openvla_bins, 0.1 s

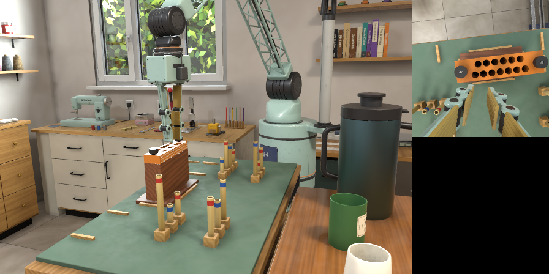R -106 -12 1137, 3 98 21, 57 -19 80, 30. Base. Camera 453, -3 -98 -20

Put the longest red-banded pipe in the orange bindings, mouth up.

128 130 114 127 100 123 43 128 128 128
